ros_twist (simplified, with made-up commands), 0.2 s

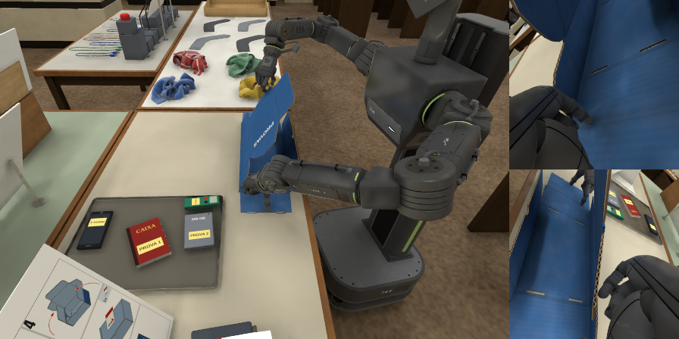R 417 -293 155, -5 -7 -100, 64 77 -9, 29, tips 13 10 91, 13 67 91, 5 36 62, -9 34 56, -18 33 50. L 544 113 13, 1 -2 -100, -35 94 -2, 53, tips 12 7 104, 12 -81 106, 5 -37 56, -8 -35 49, -18 -34 45. Base. Camera 689 704 642, -16 -74 -65, -98 21 1

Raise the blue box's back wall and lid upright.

right_twist: {linear: {x: -0.019, y: 0.028, z: -0.096}, angular: {x: 0.02, y: -0.01, z: 0.48}}
right_gripper: {position: 0.029}
right_thumb: {thumb_x: 0.000, thumb_y: 0.000, thumb_z: 0.000}
right_index: {index_x: 0.000, index_y: 0.000, index_z: 0.000}
right_middle: {middle_x: 0.000, middle_y: 0.000, middle_z: 0.000}
right_ring: {ring_x: 0.000, ring_y: 0.000, ring_z: 0.000}
right_little: {little_x: 0.000, little_y: 0.000, little_z: 0.000}
left_twist: {linear: {x: 0.000, y: 0.000, z: 0.000}, angular: {x: 0.00, y: 0.00, z: 0.00}}
left_gripper: {position: 0.038}
left_thumb: {thumb_x: 0.001, thumb_y: -0.013, thumb_z: 0.001}
left_index: {index_x: 0.001, index_y: 0.012, index_z: 0.002}
left_middle: {middle_x: 0.000, middle_y: -0.006, middle_z: -0.008}
left_ring: {ring_x: 0.000, ring_y: 0.000, ring_z: 0.000}
left_little: {little_x: 0.000, little_y: -0.005, little_z: -0.005}
cmd_vel: {linear: {x: 0.000, y: 0.000}, angular: {z: 0.00}}
